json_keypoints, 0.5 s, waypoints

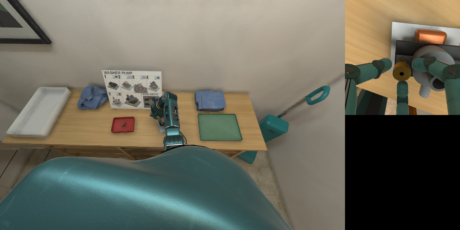R 443 281 101, 0 0 -100, 35 -94 0, 36, tips 0 -27 152, 23 13 152, -23 13 152. Base. Camera 91 28 885, 46 21 -87, 41 -91 0
{"arm": {"points": [443.0, 281.0, 221.3, 433.2, 307.8, 101.4, 452.8, 254.9, 101.2], "thumb": [0.0, -27.1, 152.3], "index": [22.7, 13.1, 151.9], "middle": [-22.7, 13.1, 152.3]}, "base": [0.0, 0.0, 0.000]}

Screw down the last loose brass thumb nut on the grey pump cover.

{"arm": {"points": [443.4, 280.1, 239.5, 433.6, 307.6, 119.6, 453.3, 253.3, 119.4], "thumb": [0.0, -27.5, 152.6], "index": [23.8, 13.6, 152.5], "middle": [-23.7, 13.6, 152.8]}}
